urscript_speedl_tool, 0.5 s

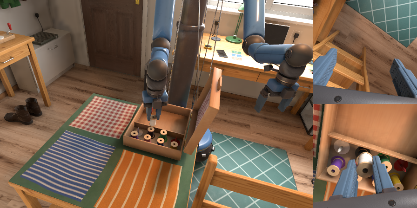R 30 574 644, 0 100 0, 97 0 22, 29. L 487 470 618, 0 100 0, 99 0 13, 94. Base. Camera 1465, 5 62 79, 100 -8 0

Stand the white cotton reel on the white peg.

speedl(in_tool([0.017, -0.064, 0.001, 0.01, 0.00, 0.55]), a=5) # right
rq_move(205) # right
speedl(in_tool([0.000, 0.000, 0.000, 0.00, 0.00, 0.00]), a=5) # left
rq_move(0) # left
set_base([0.000, 0.000, 0.000])
